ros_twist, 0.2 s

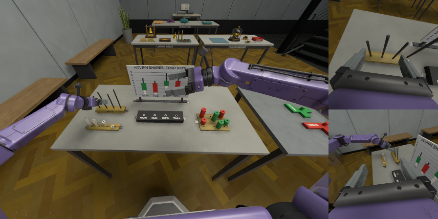R 504 -58 364, 22 93 -30, 97 -22 5, 94. L 692 382 135, 77 -10 -63, -14 -99 -1, 94. Base. Head -4 46. Camera 130 -6 609, 69 -5 -72, -8 -100 0

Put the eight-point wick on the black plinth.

right_twist: {linear: {x: 0.000, y: 0.000, z: 0.000}, angular: {x: 0.00, y: 0.00, z: 0.00}}
right_gripper: {position: 0.094}
left_twist: {linear: {x: 0.001, y: -0.005, z: 0.001}, angular: {x: 0.00, y: 0.00, z: 0.00}}
left_gripper: {position: 0.094}
cmd_vel: {linear: {x: 0.000, y: 0.000}, angular: {z: 0.00}}
head: {pan: 0.00, tilt: 0.00}
